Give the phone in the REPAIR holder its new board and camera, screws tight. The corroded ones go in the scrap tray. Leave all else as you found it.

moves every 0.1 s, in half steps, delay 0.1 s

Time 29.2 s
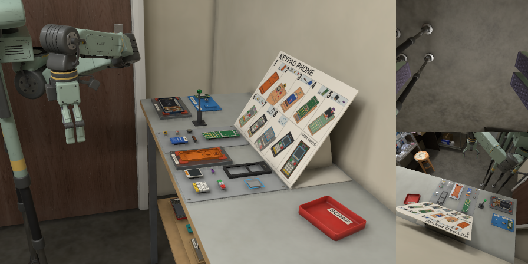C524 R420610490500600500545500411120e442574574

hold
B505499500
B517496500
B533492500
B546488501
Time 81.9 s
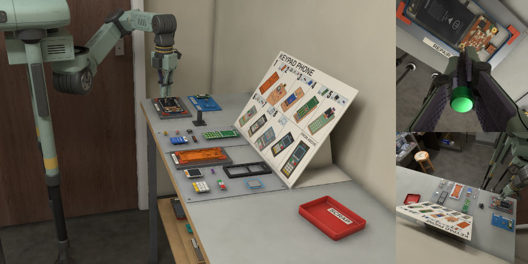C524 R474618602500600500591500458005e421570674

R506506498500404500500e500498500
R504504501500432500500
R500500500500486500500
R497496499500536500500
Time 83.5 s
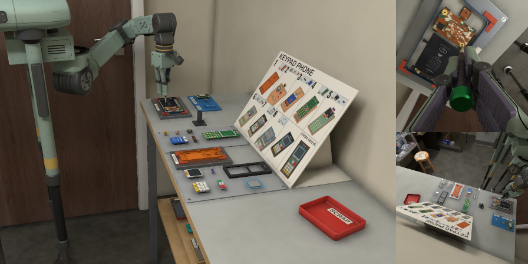C524 R473617605500600500423500437005e424580677

R507500502500622500500e498496501
R509500501500620500500e501494497
R508500499500620500500e501492497
R508500497500620500500e506498498
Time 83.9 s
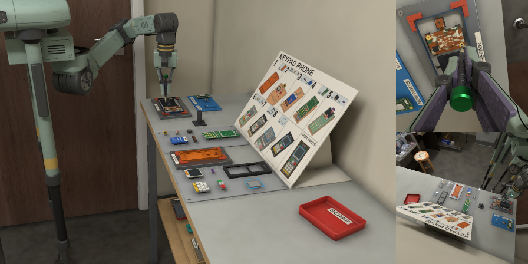C524 R475618606500600500402500520005e424579677

R507500495500622500500e507496495
R506500494498620501500e505498496
R504500494498622501500e511502494
R504500492500620500500e508500497
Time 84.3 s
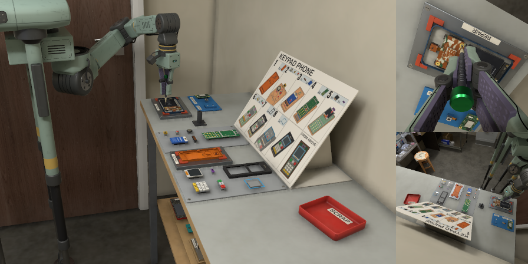C524 R476617604499600500454500589005e426579676

R502500493499596498500e508502497
R501502496500568500500e497488497
R499502498500538500500
R500502500500514500500e495490498
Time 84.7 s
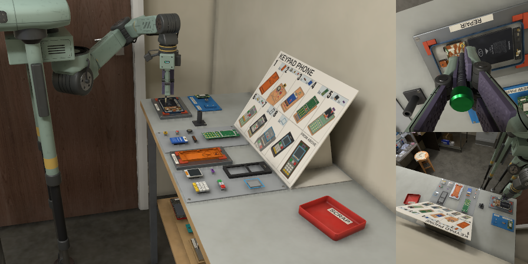C524 R476618603500600500505500600005e426577675

hold
R500500500
hold
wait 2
R500500500498500501500
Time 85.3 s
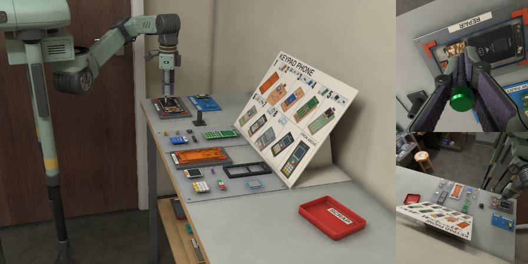C524 R476618603500600500506500600005e425577675

hold
R501500502
hold
hold
hold
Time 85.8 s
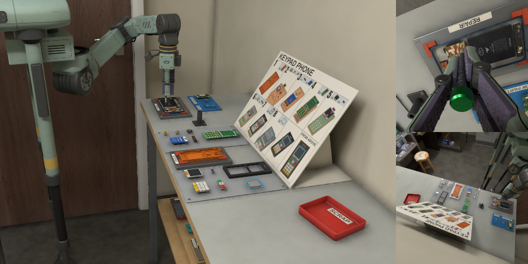C524 R476618604500600499506501600005e425577676

hold
R500500500502500499500
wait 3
R500502500
R500504500500496500500
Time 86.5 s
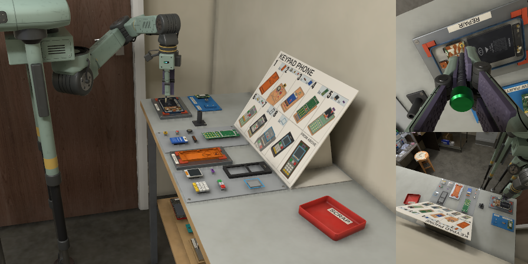C524 R476618604500600500506500600005e425577675

R500504500500476500500
R499506503500450500500
R498506505500416500500
R496506508500392500500e472472499
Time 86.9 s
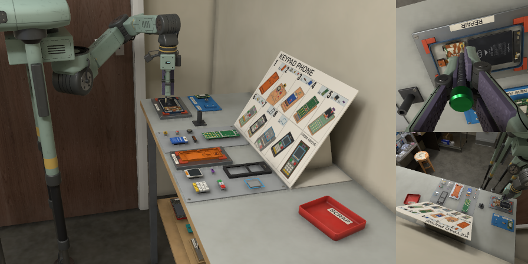C524 R476618604500600500481500598005e422572675

R494506506500380500500e481486500
R494506506500378500500e485492501
R493506505500380500500e491500503
R492506503500378500500e498508505
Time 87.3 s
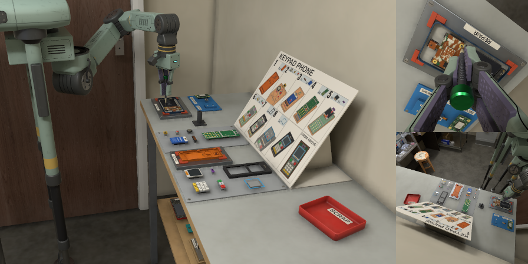C524 R475618605500600500413500550005e419570675

R492506501501376502500e497504503
R492506501501376502500e493494498
R493506498501378502500e496496499
R492506496501378502500e498498501
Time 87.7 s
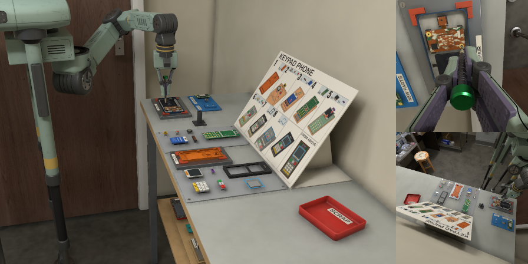C524 R474618605500600500407500464005e417570675

R494506494500378500500e502500499
R495506493500378500500e499494496
R497506492501378502500e503496497
R499506492501376502500e510504499
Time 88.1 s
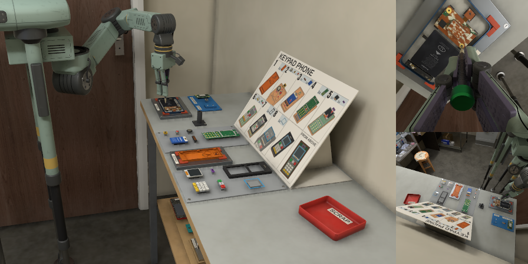C524 R472618604501600500468500405005e417568675

R501506491501376502500e513506500
R502506493500378500500e513510500
R504506494500378500500e511508500
R504506494500378500500e511508500
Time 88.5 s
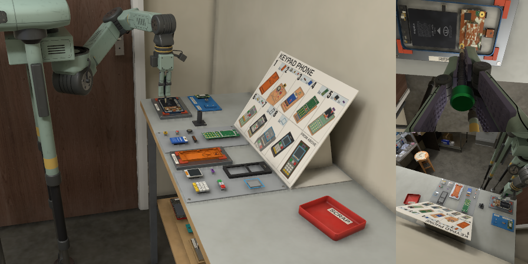C524 R473618602500600500563500423005e420569674

R507506495498378501500e508502497
R508506497500380500500e508506499
R506506498500402500500e504498499
R504504499500432500500
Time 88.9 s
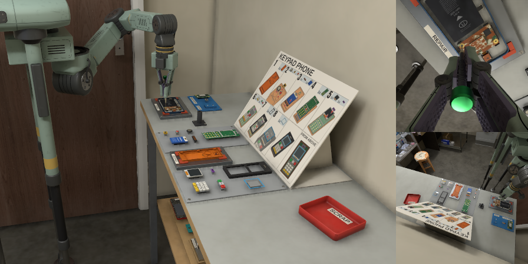C524 R474618602500600500599500487005e421569674

R500500500498486501500
R498496501498536501500
R496494499500580500500
R494496502502606499500
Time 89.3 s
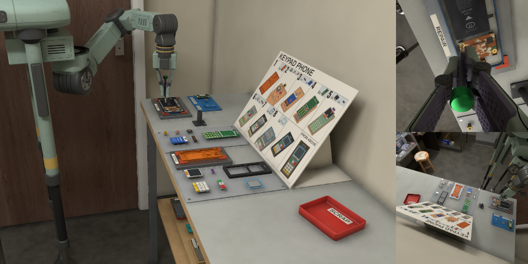C524 R474618602500600499599500485005e422572675

R493500505500618500500e525552510
R493502505501620502500e511528507
R494500506500620500500e497506503
R496500508500620500500e495506504
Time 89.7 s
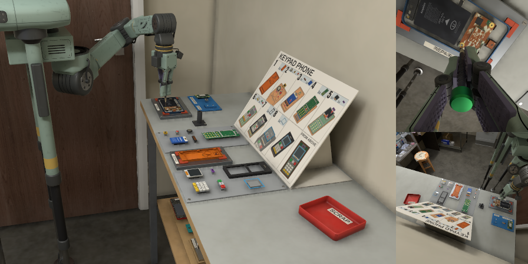C524 R473617602500600500553500415005e425579676

R499500509500622500500e498512505
R501500508500620500500e497506503
R503500508500620500500e491494503
R505500507500618500500e495500504
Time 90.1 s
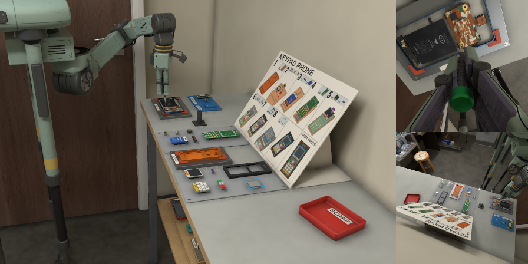C524 R472617604500600500467500406005e424580677

R505500507500622500500e497502503
R506500504500620500500e496498501
R508500504500620500500e496490499
R509500501500620500500e499492498
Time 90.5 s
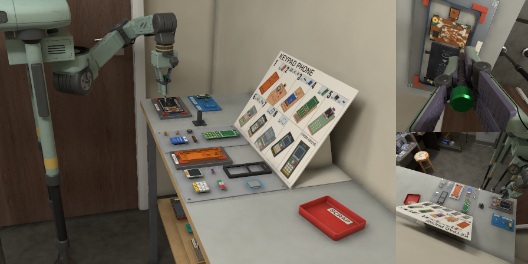C524 R474617605500600500406500467005e424579677

R508500499498618501500e501494497
R508500497498620501500e506502498
R508500497500622500500e505496496
R507500495500620500500e505494496
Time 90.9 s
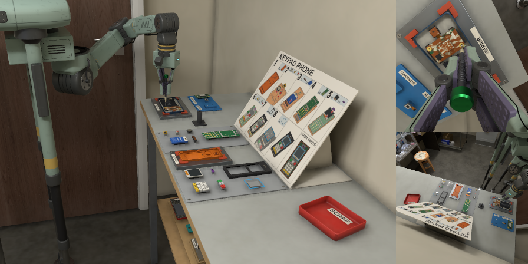C524 R475617605500600500415500552005e425579676

R506500494500620500500e509502497
R504500492499620498500e509504497
R501500491500620500500e505494496
R499500492500616500500e512508498
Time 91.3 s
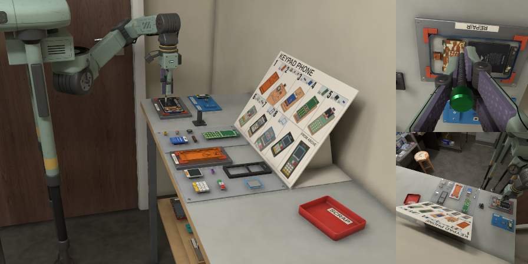C524 R476617604500600500487500599005e426578675

R499500492500596500500e516518498
R499502496500570500500e511514500
R499502498500536500500
R499502498500514500500
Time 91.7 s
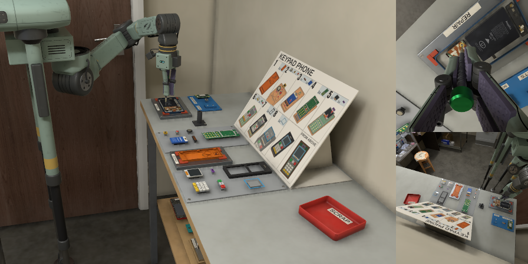C524 R476618603500600500548500588005e429581675

hold
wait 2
R500500500
R500500500501500502500
hold
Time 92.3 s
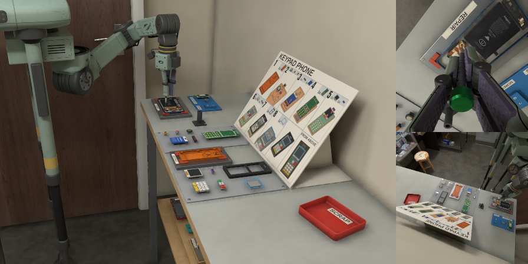C524 R476618603500600500550500587005e429581675

hold
hold
R500502500
R500504500500496500500
R501506502500476500500
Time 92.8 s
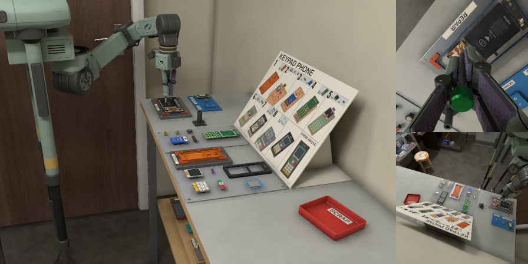C524 R476618603499600501550500587005e429581675

R499506504499450498500e475476502
R500506506499418498500
R501506508500392500500
R499506509500380500500e469462496
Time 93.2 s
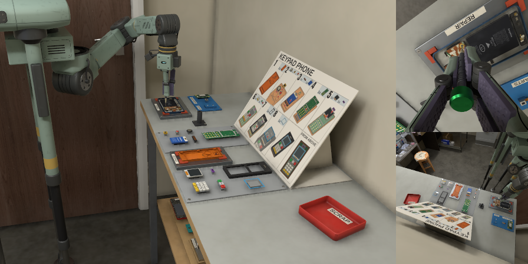C524 R476618603500600500507500600005e423573675

R496506508500378500500e478480499
R496506508500376500500e484490502
R494506506501376502500e491498503
R493506505501378502500e493502505
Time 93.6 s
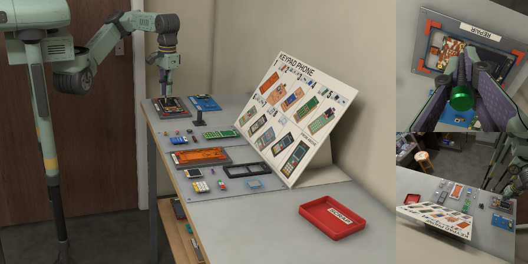C524 R475618605500600500419500559005e420570675

R492506503500380500500e488496502
R492506503500380500500e491500503
R492506501501378502500e494500502
R493506498501378502500e493490498
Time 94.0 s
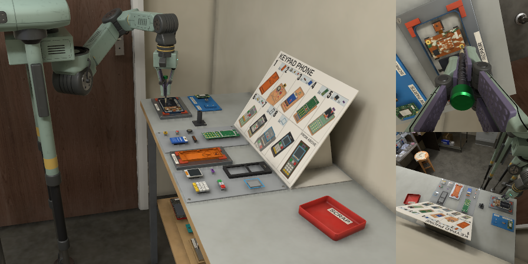C524 R474618605500600499401500486005e418570675

R492506496503378501500e495490498
R494506496503376501500e503502501
R494506496501376502500e507510502
R495506493500378500500e504502501
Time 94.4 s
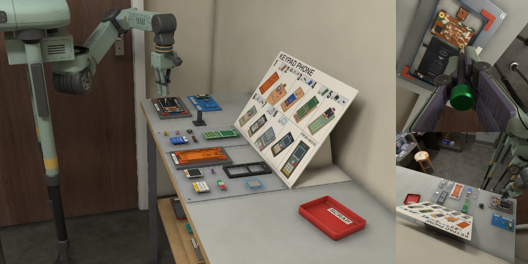C524 R473618605500600500448500415005e418569675

R497506492500376500500e504498499
R499506492501376502500e508500497
R502506493499380503500e510506499
R504506494501380502500e513508500
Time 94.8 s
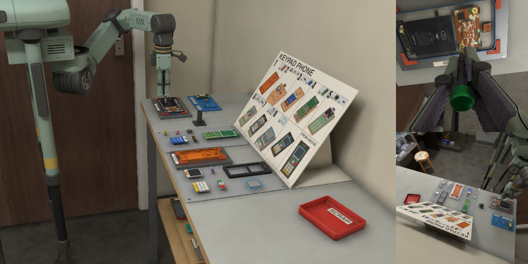C524 R472618603500600500534500406005e419569674

R504506494500376500500e515510499
R507506495500378500500e513512502
R508506497500382500500e503494497
R506506498500404500500e493480492
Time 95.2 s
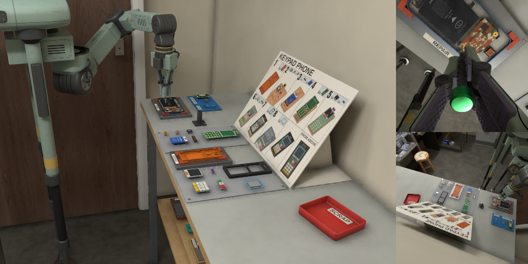C524 R474618602500600500594500467005e421569674

R504506499500428500500e499498498
R503506501500460500500e508514504
R503506501
hold
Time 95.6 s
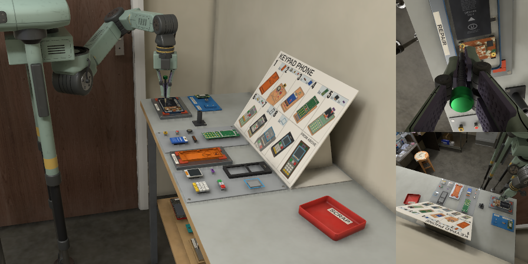C524 R474618602500600500599500510005e421569674

R500506500
hold
R500504500
R500502500
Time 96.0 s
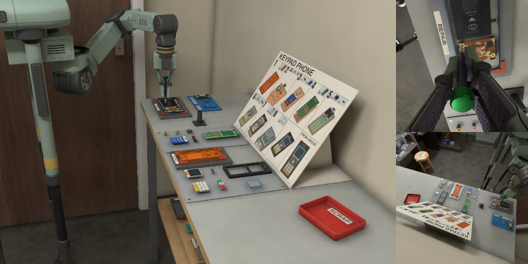C524 R474618602500600500599500510005e421569674

hold
R500500500
hold
R500498500
R500496500
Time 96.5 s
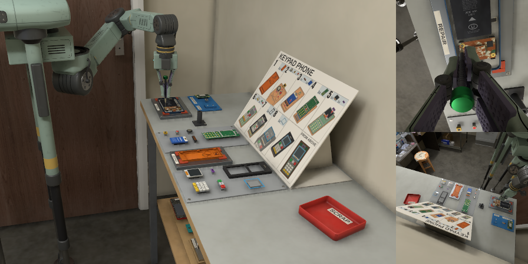C524 R474618602500600500599500510005e421569674

R500496500
R500494500
R500492500
R500488500
